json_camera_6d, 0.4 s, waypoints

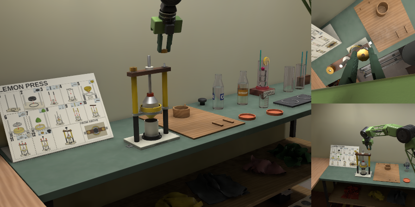R 31 -205 1486, -8 83 55, 94 -11 31, 26. Base. Camera 536, -3 -97 -25
{"arm": {"position": [0.031, -0.205, 1.486], "rotation": [-0.322, -0.546, 0.774, 0.943, -0.115, 0.312], "gripper": 0.026}, "base": [0.000, 0.000, 0.000]}

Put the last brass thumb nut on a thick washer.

{"arm": {"position": [0.032, -0.199, 1.488], "rotation": [-0.321, -0.546, 0.774, 0.944, -0.114, 0.311], "gripper": 0.016}, "base": [0.000, 0.000, 0.000]}
